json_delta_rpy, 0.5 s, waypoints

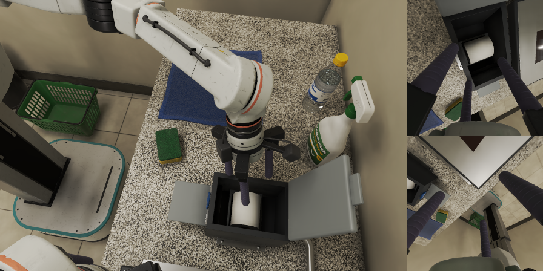R 608 -369 200, 0 0 -100, 0 -100 0, 116. L 807 -128 106, 21 -33 -92, -7 -95 32, 86. Camera 733 -330 677, -6 46 -88, 99 15 1

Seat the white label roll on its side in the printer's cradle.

{"right": {"position": {"x": -0.2, "y": 0.7, "z": 0.4}, "rotation": {"roll": -0.1, "pitch": -0.1, "yaw": 0.0}}, "left": {"position": {"x": -47.3, "y": 21.7, "z": 63.3}, "rotation": {"roll": -0.1, "pitch": 0.4, "yaw": -0.4}, "grip": 1.00}}
